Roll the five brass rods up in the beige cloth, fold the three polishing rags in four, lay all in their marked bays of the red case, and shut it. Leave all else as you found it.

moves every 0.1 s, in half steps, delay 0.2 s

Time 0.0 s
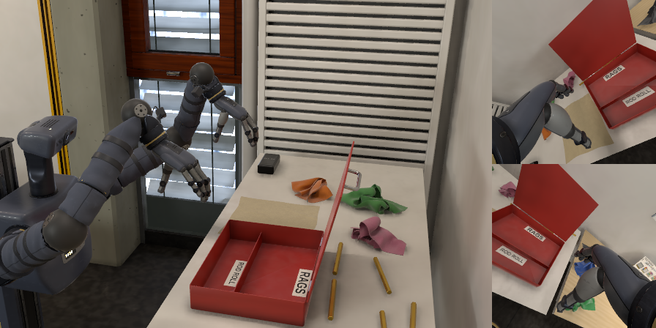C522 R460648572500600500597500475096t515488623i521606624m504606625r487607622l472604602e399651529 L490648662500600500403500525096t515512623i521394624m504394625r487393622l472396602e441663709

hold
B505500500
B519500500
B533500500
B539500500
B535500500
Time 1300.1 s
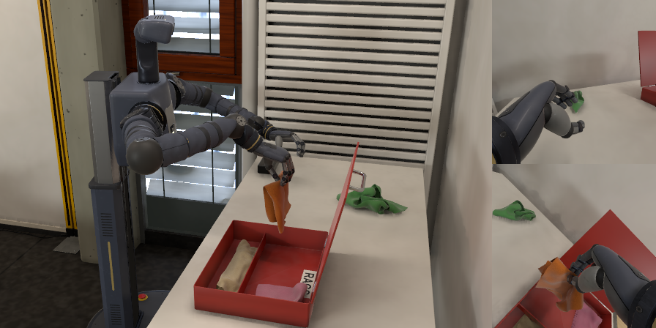C522 R525672646518598500598482500000t516541624i520555625m504556625r487551622l472552609e435631588 L543698761526565429413548513040t515481624i521426625m504425625r488425622l472423609e454668854

R525480560502478499500 L493490488484484504500
R526480561501476497500 L493490488483482507500
R527480563501476497500 L493488488483482507500
R527484563502476499500 L492488486483484507500
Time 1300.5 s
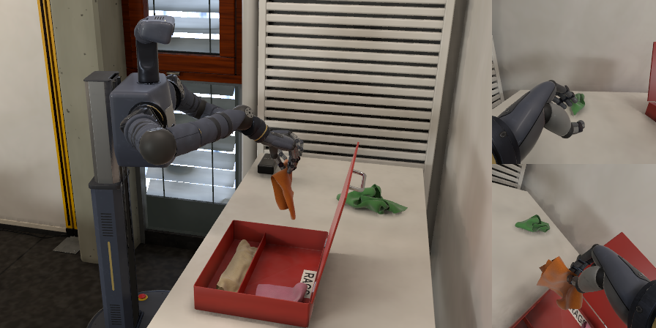C522 R530667659518598503597481518000t516541624i520555625m504556625r487551622l472552609e444625592 L542696758532557425410544496040t515481624i521426625m504425625r488425622l472423609e448681850

R527486563502476499500 L494488485485484506500
R528486560501478497500e547480530 L496488484484484504500
R527486559501478497500e543478531 L493490483482484505500
R525488555501478497500 L493490483483482507500
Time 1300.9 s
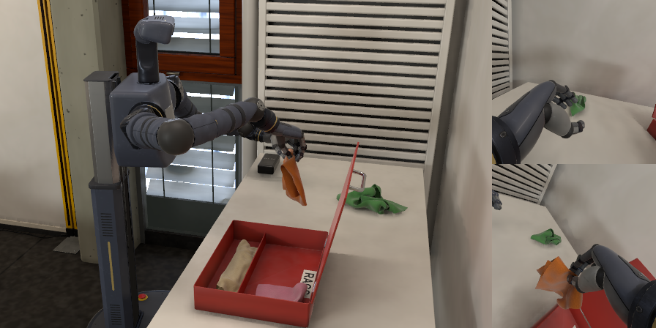C522 R536663673518598507591480535000t516541624i520555625m504556625r487551622l472552609e455621597 L541693755539550423410538479040t515481624i521426625m504425625r488425622l472423609e444692843

R523490549500480500500 L494488481485482506500
R523492544500482500500 L496488477484482504500
R523492544500484500500 L498488476483482503500
R524492542498486501500 L499488473483482503500
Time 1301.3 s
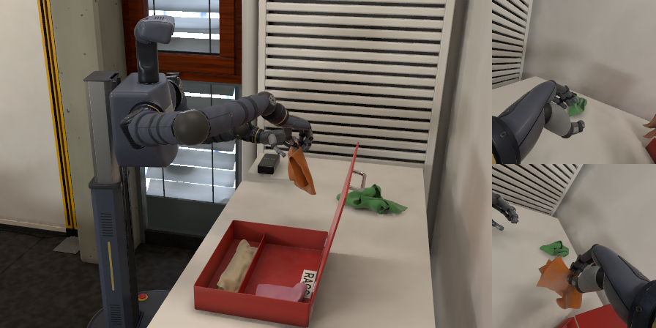C522 R542661685517598510584480550000t516541624i520555625m504556625r487551622l472552609e464617604 L540690752547542422412530463040t515481624i521426625m504425625r488425622l472423609e440704832

R524492542499486503500 L499488470484480504500
R523494540499484503500 L500490468484480504500
R522496538498486501500e530494531 L500488468483482503500
R519498529500488500500 L501490474486484503500
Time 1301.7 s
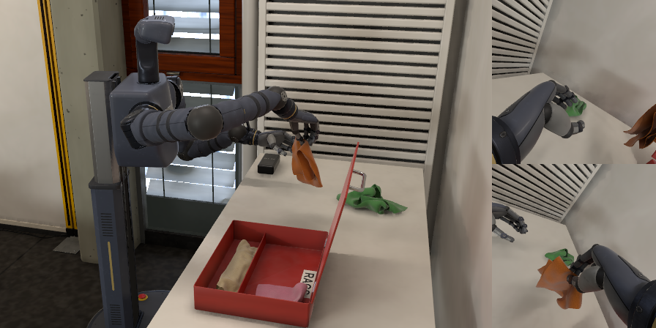C522 R547659695515598511578481560000t516541624i520555625m504556625r487550622l472552609e472616611 L540687746557534425418521447040t515481624i521426625m504425625r488425622l472423609e438715814

R512498521500492500500 L502492483490488503500
R506498510500496500500 L501496490
hold
hold
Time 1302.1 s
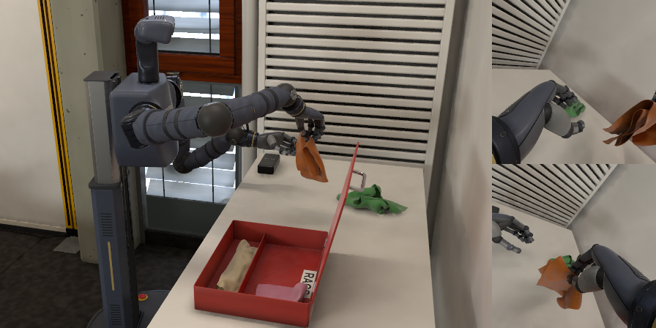C522 R551659701513598512572483567000t516541624i520555625m504556625r487550622l472552609e478616617 L541684741565528429424513436040t515481624i521426625m504425625r488425622l472423609e436721797

R498500501
hold
hold
hold
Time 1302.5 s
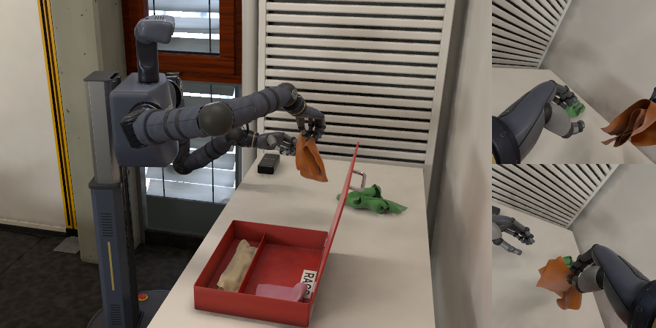C522 R551658702513598512572482567000t516541624i520555625m504556625r487550622l472552609e478616617 L541684740565528429425513436040t515481624i521426625m504425625r488425622l472423609e436721796

hold
hold
hold
hold
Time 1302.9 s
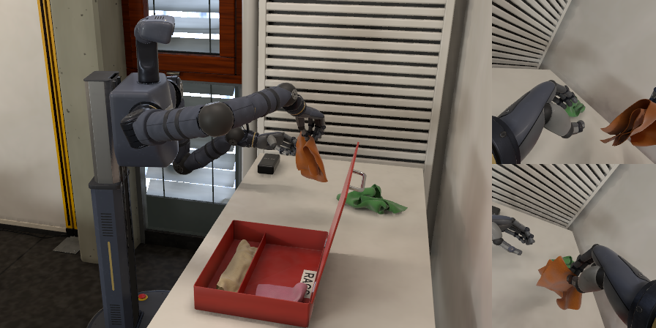C522 R551659702513598512572482567000t516541624i520555625m504556625r487550622l472552609e478616617 L541684740565528429425513436040t515481624i521426625m504425625r488425622l472423609e436721797

hold
L501500490497502499500t500495500i500503500m500504500r500504500l500503500
L504500479497504499500i500504500m500505500r500505500l500504500e508500493
L509500467496506498500e521496500
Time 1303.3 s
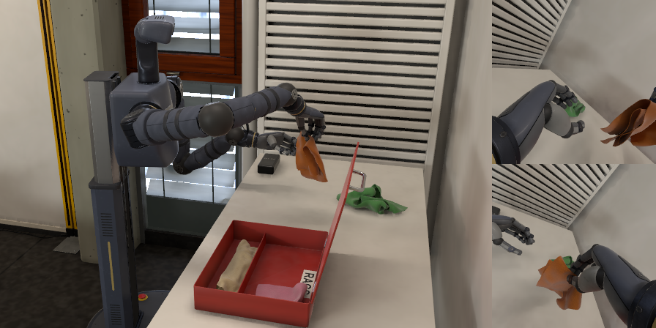C522 R551659702513598512572482567000t516541624i520555625m504556625r487550622l472552609e478616617 L541684740565528429425513436040t515480624i521426625m504425625r488425622l472423609e436721797

L510500462495508499500t500495499i500501500m500501500l500503500e529494506
L511500464493508500500t501485497i500506499m500503499e526496501
L511500466493508500500t500497499i500501500m500501500e518498492
L509500472495506499500t501492498i500505499m500503499e517498493
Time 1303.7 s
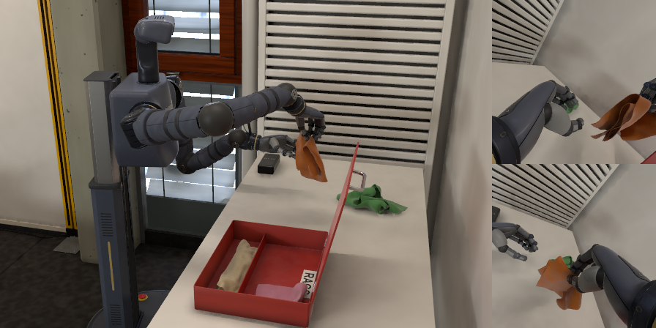C522 R551659702513598512572482567000t516541624i520555625m504556625r487550622l472552609e478616617 L543684733562524425422511439029t515474624i521430625m504430625r488430622l472428609e440720796

L508498477496504498500t499509502i500498501m500499501e519496501
L507498480e520494502
L507500484e518494499
R500500500 L507500484
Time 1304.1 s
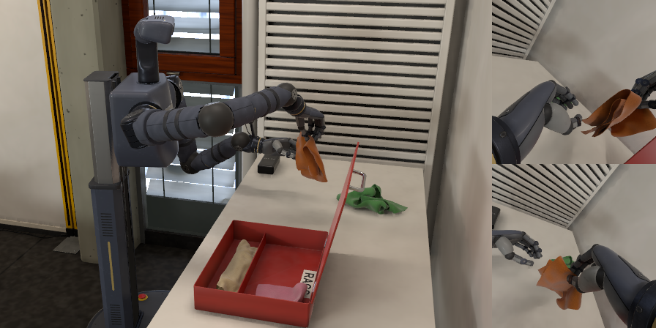C522 R551659702513598512572482567000t516541624i520555625m504556625r487550622l472552609e478616617 L545684726559521422419510442023t515470623i521433625m504432625r488430622l472428609e444720795

L507500484
L505498485e513498495
L506498487e520494502
L509500488e520494502
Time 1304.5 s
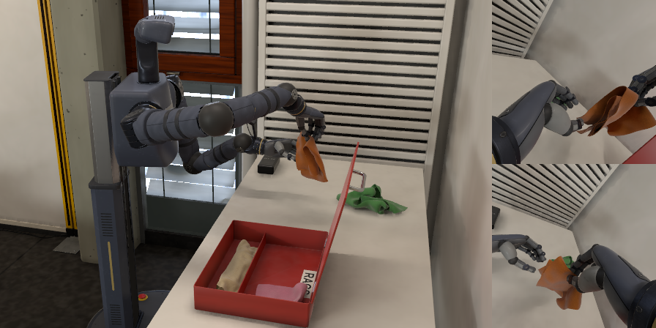C522 R551659702513598512572482567000t516541624i520555625m504556625r487550622l472552609e478616617 L546684723559521422419510442030t514476625i521431625m504431626r488430622l472428609e447719793

L510500485e519494501
L509500483e521492500
L508500486e520492502
L506500490e518494503
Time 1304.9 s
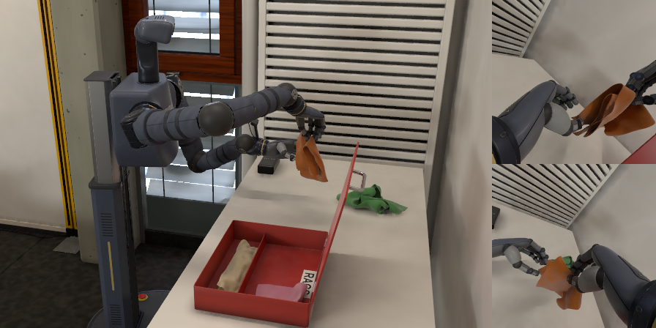C522 R551658702513598512572482567000t516541624i520555625m504556625r487550622l472552609e478616617 L548684720559521422419510442030t514476625i521431625m504431626r488430622l472428609e452718793

L506500494e515494505
hold
hold
L499500498
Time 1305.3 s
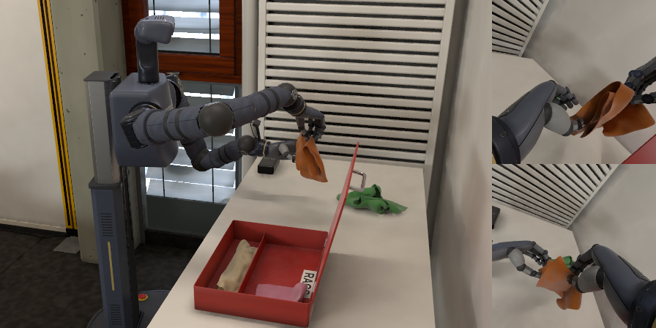C522 R551659702513598512572482567000t516541624i520555625m504556625r487550622l472552609e478616617 L550684718559521422419510442030t514476625i521431625m504431626r488430622l472428609e455716794

hold
hold
hold
hold
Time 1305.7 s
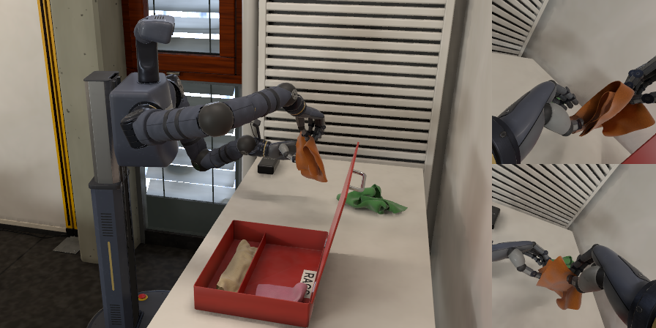C522 R551659702513598512572482567000t516541624i520555625m504556625r487550622l472552609e478616617 L550684717559521422419510442030t514476625i521431625m504431626r488430622l472428609e456716794

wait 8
L497500499t501495500i500503500m500504500r500503500l500503500
L496500498t501494500i500511500m500511500r500511500l500511500
L494500497t500494500m500506500
L493502495t500495500i500506500m500506500r500505500l500506500
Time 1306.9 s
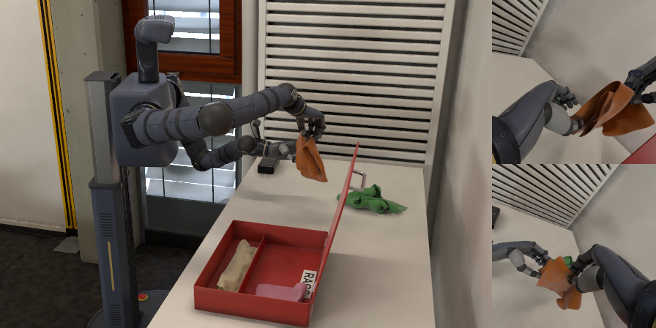C522 R551659702513598512572482567000t516541624i520555625m504556625r487550622l472552609e478616617 L550684717559521422419510442029t515475625i521431625m504431626r488431622l472429609e456716794

L493502495t500495500i500502500m500503500r500503500l500502500
L493500495t500499500i500501500m500501500r500503500l500502500
L495500496t501491497i500505498m500503498r500501500
L496500498t500498500i500501500m500501500l501500500
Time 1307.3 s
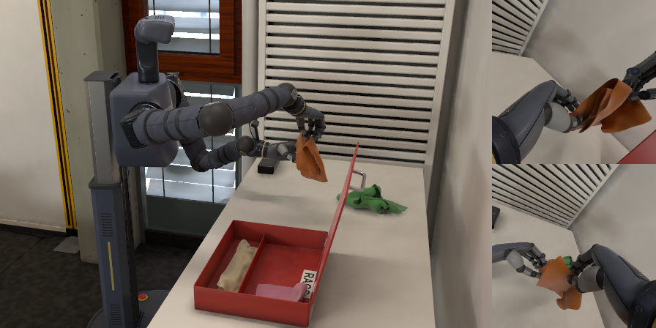C522 R551659702513598512572482567000t516541624i520555625m504556625r487550622l472552609e478616617 L548684716559521422419510442012t515468625i521441626m504440626r488440622l472438610e454717793

Lm500501500r500499500l500499500
L499500498
Li500499500
hold
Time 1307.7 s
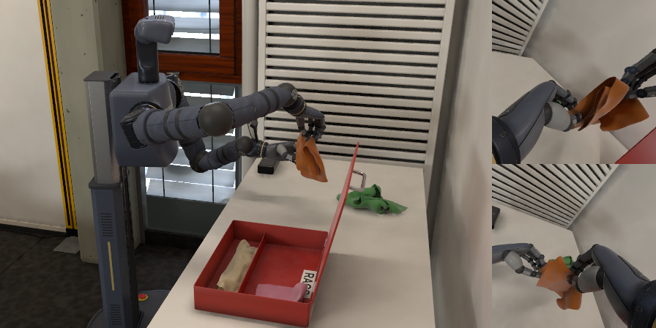C522 R551659702513598512572482567000t516541624i520555625m504556625r487550622l472552609e478616617 L547684716559521422419510442008t515465624i521442626m504442625r488441622l473439610e454717793

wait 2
Lt500494500i500505500m500505500r500505500l500506500
hold
Lt500494500i500505500m500505500r500506500l501506500
Lt500494500i500506500m500505500r500506500l501506500
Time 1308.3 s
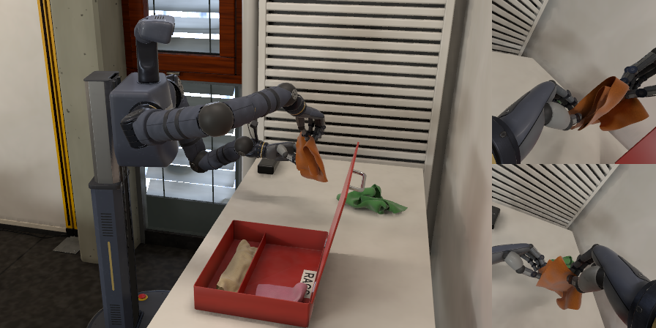C522 R551659702513598512572482567000t516541624i520555625m504556625r487550622l472552609e478616617 L547684715559521422419510442004t515463625i521444626m504444625r488443622l472442610e454717792

Lt500493499i500506499m500505500r500506500l500506500
Lt500493499i500507498m500505500r500506500
Lt500492497m500502499
Lt501484495i499510497m500504498
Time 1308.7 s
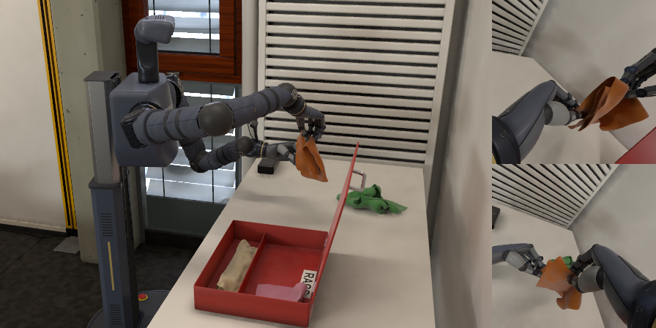C522 R551659702513598512572482567000t516541624i520555625m504556625r487550622l472552609e478616617 L547684715559521422419510442000t515460626i521446626m504449626r487450622l472449610e454717792

Lt502476491i498513495m501506496
Lt502475490i498514495
hold
Li499515494
hold
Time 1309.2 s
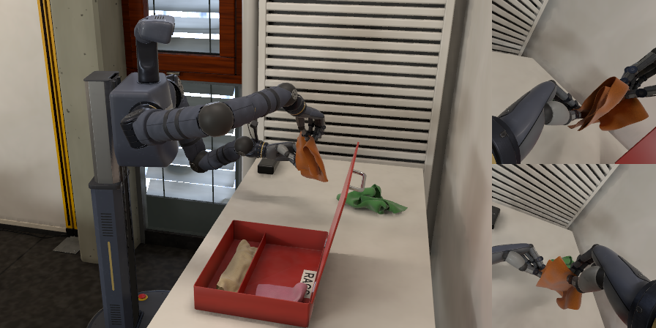C522 R551659702513598512572482567000t516541624i520555625m504556625r487550622l472552609e478616617 L547684715559521422419510442000t515459626i521447626m504449626r488453622l472451610e454717792

hold
Lt502476490
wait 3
R499498498500502500500 L500496504504504500500
R499498494503506501500 L502490508510506501500
R498498492505510501500 L506484510517508502500
R497496490506514503500 L507480512522510501500
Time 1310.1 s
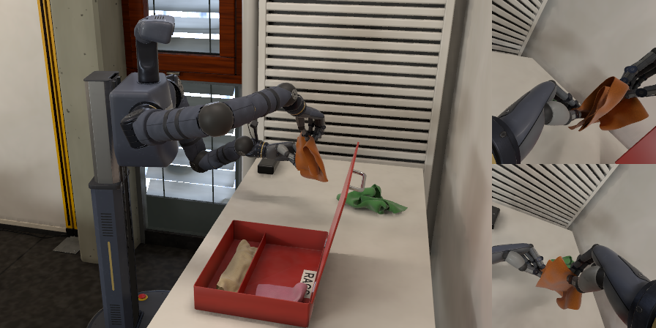C522 R551658702513598512572482567000t516541624i520555625m504556625r487550622l472552609e478616617 L547684716558522421419511443000t515459625i522447626m504449626r488453622l472451610e455716794

R496494489507514505500 L508476514522512501500
R496494489509514504500 L508474514522512501500e549460546
R494494490508514502500 L507474512522512501500
R495494491506514503500 L506472510523512500500
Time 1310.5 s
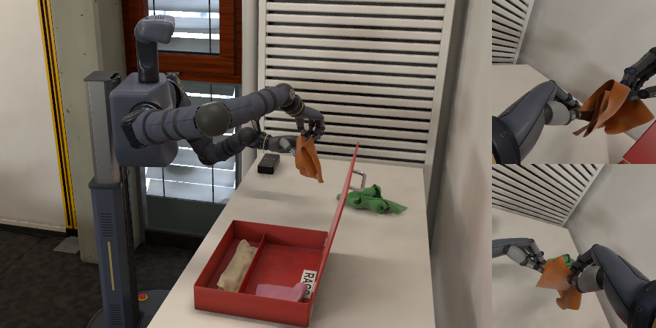C522 R551658700512598516579481559000t516541624i520555625m504556625r487550622l472552609e476616615 L549681718552534422415518451000t515459625i522447626m504449626r488453622l472451610e463711801

R495494491506514503500 L505470509523512500500
R496494493506514503500 L505470509522512501500
R496492493506514503500 L506470506522512501500
R495492496506514503500e491488496 L507468505522512501500
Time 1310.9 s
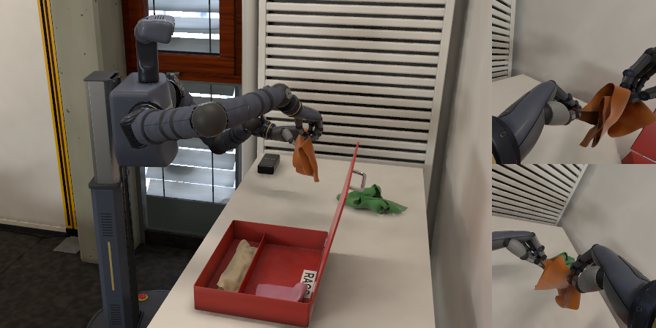C522 R550656698512597520585480549000t516541624i520555625m504556625r487550622l472552609e474615613 L550675721545547424411525462000t515459625i522447626m504449626r488453622l472451610e473702809

R495492496508514502500 L506466503522512501500
R495492496510514501500 L504466502522512501500
R495492496510514501500 L504466500523510500500
R495492499512516500500 L504464500523510500500
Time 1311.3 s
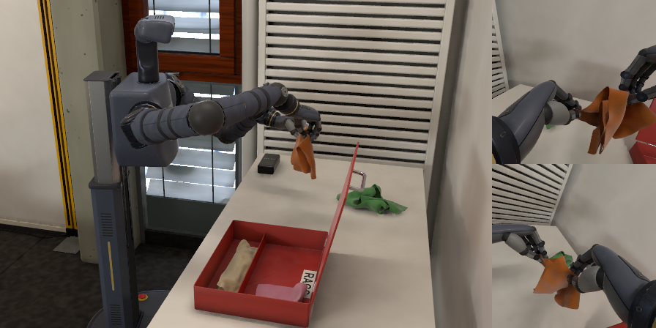C522 R549655697512596524590479538000t516541624i520555625m504556625r487550622l472552609e472613611 L551669722538560429408529475000t515459625i522447626m504449626r488453622l472451610e482691813

R495490499512516500500 L504460500522510501500e539442503
R495490499512516500500 L505458501523510503500e538440501
R493490500512516500500 L505458501524510502500
R492488498512514500500 L503456498523512500500
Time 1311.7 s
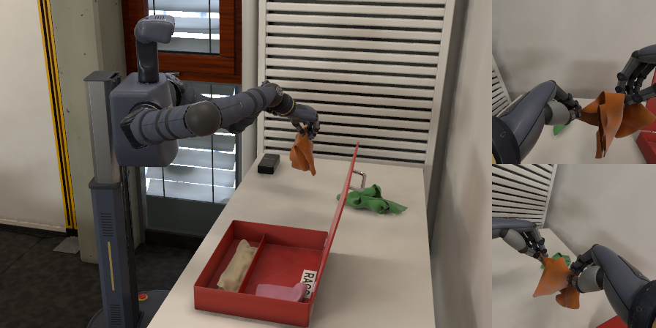C522 R548653696515594531594477525000t516541624i520555625m504556625r487550622l472552609e470614610 L552661722532572438406532488000t515459625i522447626m504449626r488453622l472451610e490680813

R492488498512514500500 L505454497522512501500
R493490500510516501500 L505454497522510501500
R491490500510516501500 L505452497523510500500
R491488500511514499500 L505454497523510500500
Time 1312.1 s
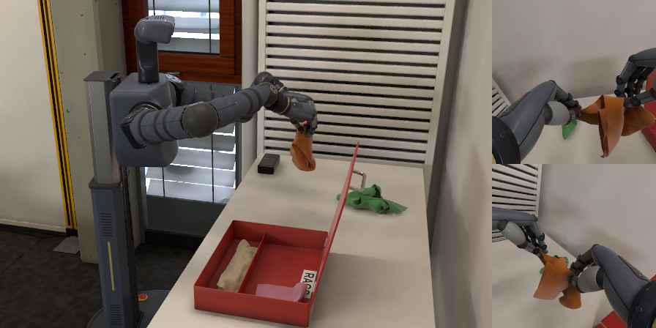C522 R546650696519591537596475512000t516541624i520555625m504556625r487550622l472552609e468614608 L553652723526582449405531502000t515458625i522447626m504449626r488453622l472451610e498668811

R493488500509512500500 L503462498517508502500
R496492500507510500500e497490502 L501472497512506500500
Re498494501 L500484500
hold
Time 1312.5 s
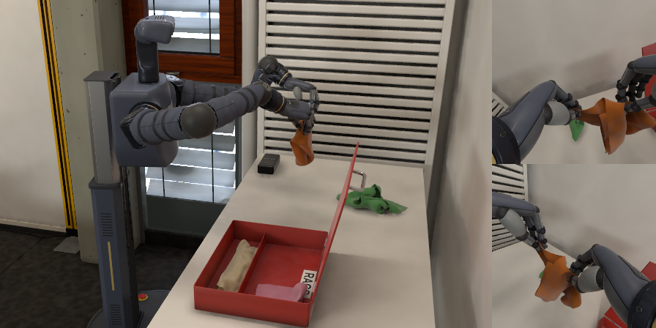C522 R545648696523588542597475499000t516541624i520555625m504556625r487550622l472552609e467614607 L554643722522590461405529513000t515458625i522447626m504449626r488453622l472451610e502656807

L500500500500500500500
hold
hold
hold
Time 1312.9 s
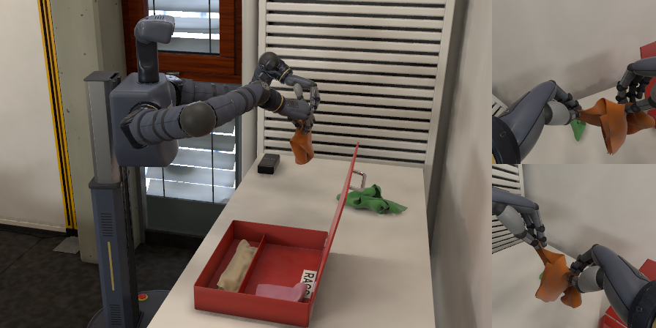C522 R545647697524587543597475497000t516541624i520555625m504556625r487550622l472552609e467613607 L554641723522590463406529515000t515458625i522447626m504449626r488453622l472451610e503654806

Rm500494497
Rt501511495i500496498m500500498r500506501l499506501
Rt500492500i501509500m500511500r500512500l498513501
Rt499479501i501518500m500514500r500522501l500521501
Rt499475501i500520500m500517500r501517500
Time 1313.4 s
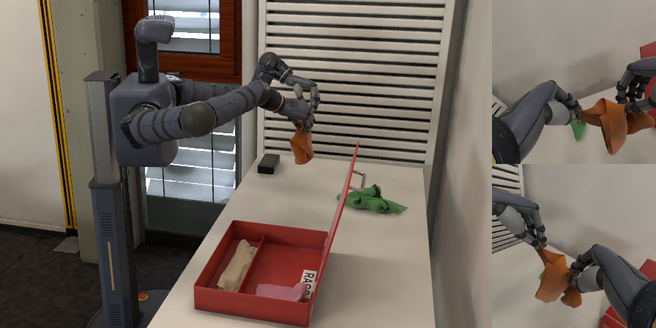C522 R545647697524587543597475497000t516541624i520556625m504557625r487552622l472553609e467613607 L554641722522590464406529515000t515458625i522447626m504449626r488453622l472451610e503654806

Rt499482501i500513500m500511500r501510499l501511499
Rt500493500r500506499l501506499
hold
hold
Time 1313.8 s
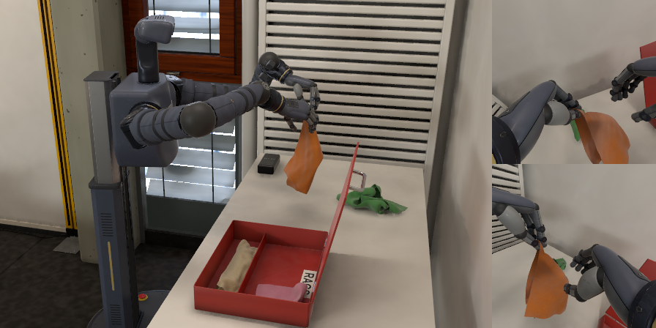C522 R545647697524587543597475497040t515519624i521575625m504574625r488572622l472574610e467613607 L554641722522590464406529515000t515458625i522447626m504449626r488453622l472451610e503654806

Rl500501500
hold
hold
hold
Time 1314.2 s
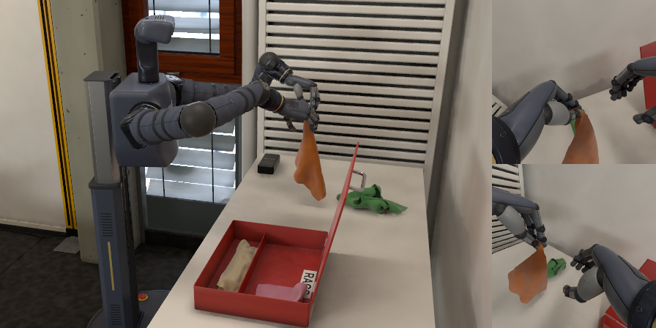C522 R545647697524587543597475497043t515518624i521576625m504576625r487575622l472577609e467613607 L554641722522590464406529515000t515458625i522447626m504449626r488453622l472451610e503654806

hold
hold
hold
hold
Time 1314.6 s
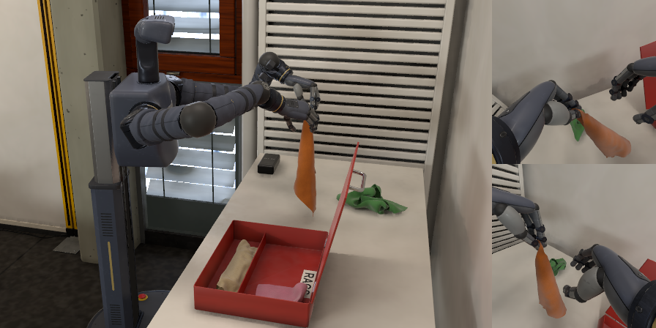C522 R545647697524587543597475497043t515518624i521576625m504576625r487575622l472577609e467613607 L554641722522590464406529515000t515458625i522447626m504449626r488453622l472451610e503654806

hold
hold
hold
hold
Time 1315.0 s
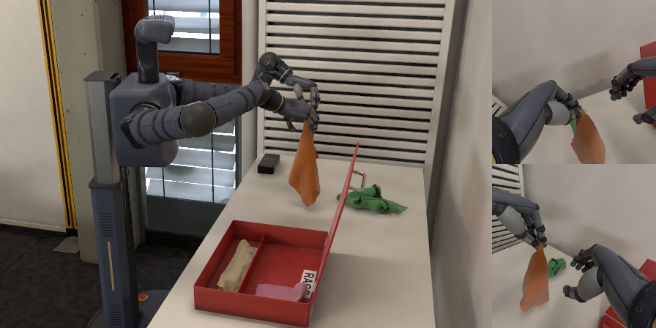C522 R545647697524587543597475497043t515518624i521576625m504576625r487575622l472577609e467613607 L554641722522590464406529515000t515458625i522447626m504449626r488453622l472451610e503654806

hold
R493502495503504498500 L500498500502496499500
R485506490508506498500 L502496499503490501500
R478510485511510496500 L500494496503482501500
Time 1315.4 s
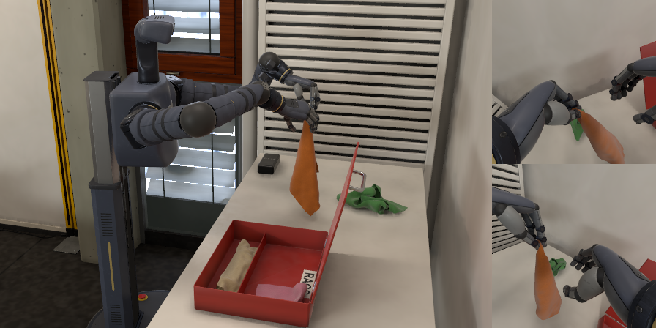C522 R545647697524587543597475497043t515518624i521576625m504576625r487575622l472577609e467613607 L554641722522590464406529515000t515458625i522447626m504449626r488453622l472451610e503654806

R472514479515514494500 L499492494504476500500
R470516480515514494500 L499492494504476500500
R471516482515514494500 L501494495504476500500
R472518484516514496500 L502496496504476500500
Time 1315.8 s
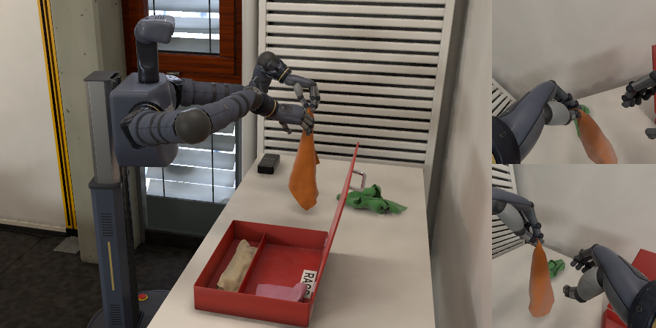C522 R541649694530582548595472487043t515518624i521576625m504576625r487575622l472578609e463618603 L554640722526591469404529504000t515458625i522447626m504449626r488453622l472451610e505651802

R475520484516514496500 L501494495504474500500
R477520488517514493500 L500494493505474501500
R480522489517514493500 L500494493505476501500e506472471
R482522489515514494500 L500498493504476500500
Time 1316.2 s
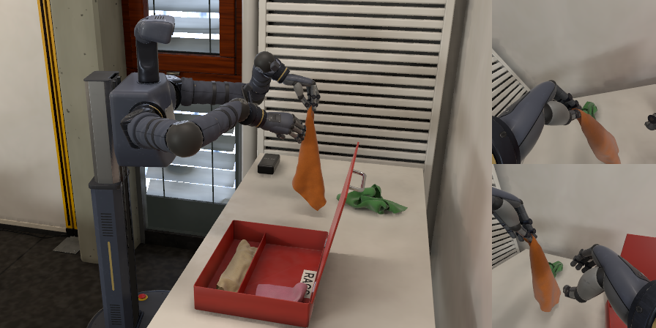C522 R535653690539575553592471473043t515518624i521576625m504576625r487575622l472578609e458624598 L555639721531592477405529487000t515458625i522447626m504449626r488453622l472451610e507647796

R484522493515514494500 L499498494504476500500e506468474
R489524497515514494500e504520500 L499498494504476500500e500460477
R494524497515516494500 L500496493504476500500e501456474
R496524500515518494500 L500498493503476501500e499458475
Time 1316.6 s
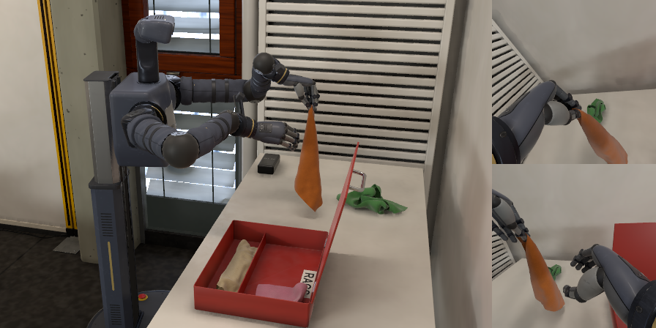C522 R531657688550566557586470460043t515518624i521576625m504576625r487575622l472578609e456631596 L555638720534593486409529470000t515458625i522447626m504448626r488453622l472451610e508641789

R497526502515518494500 L500500493502476503500e497454479
R498528501513520495500 L500500493500478504500e494442478
R498528501513520495500 L500498493501478502500e491436480
R498530504512520493500 L500498493501476502500e487436477
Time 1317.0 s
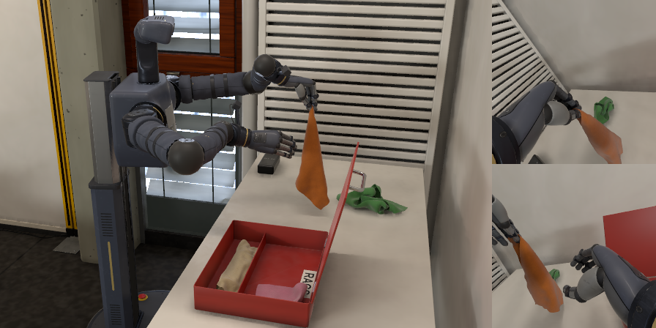C522 R530662688560556557579471446043t515518624i521576625m504576625r487575622l472578609e460636597 L555638719535593495416529455000t515458625i522447626m504448626r488453622l472451610e508631784

R498530504512520493500e535546526 L500498491502476503500e485440469
R499532503512520493500e529560527 L500500491502478503500e485450465
R499534503512520493500e526568529 L500500491499478503500e485456465
R500534504514520492500e522570531 L500498491499478503500e483460462
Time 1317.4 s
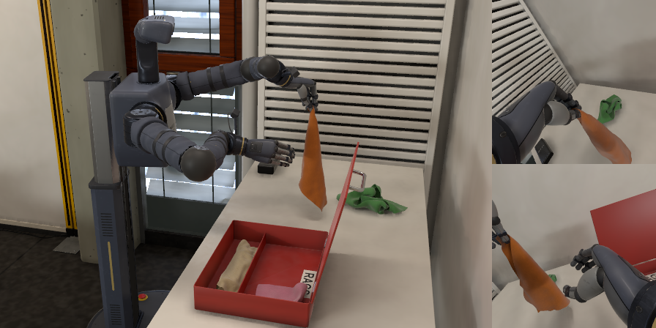C522 R530668688571548552568473431043t515518624i521576625m504576625r487576622l472578609e468644602 L555638717534594502425528440000t515458625i522447626m504448626r488453622l472451610e505618778

R500534507515520494500e517572534 L500498491502478503500e481464458
R500536507513520495500e514574536 L499500489502478503500e480468454
R501536506512520493500e507574537 L499498489501476502500e480472454
R501538506512520493500e502574540 L499498489501476502500e479478452
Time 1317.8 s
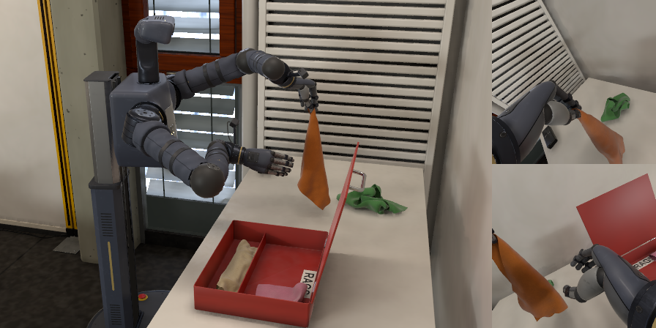C522 R531676688581539545555478419043t515518624i521576625m504576625r487576622l472578609e472659609 L555638716531595509436527429000t515458625i522447626m504448626r488453622l472451610e501609770

R500538509512520493500e498570540 L500498491501478502500e478482453
R500530509510516494500e497556534 L499500494501482502500e482488460
R500522507509512495500e498538524 L500500496501488502500
Re498520513 L498500497e493496483
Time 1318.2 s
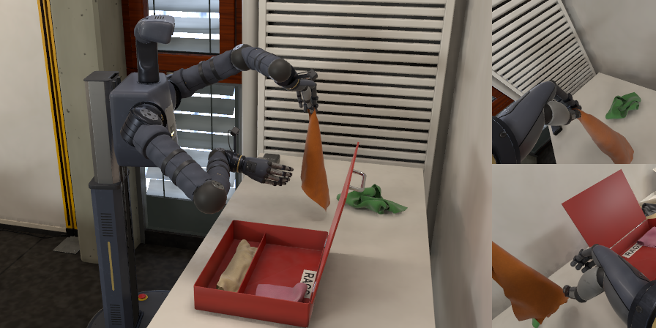C522 R531684689589531535541484410043t515518624i521576625m504576625r487576622l472578609e473675617 L555638713527595515449527418000t515458625i522447626m504448626r488453622l472451610e497604759

R500504500 L499500498500498500500
hold
hold
hold
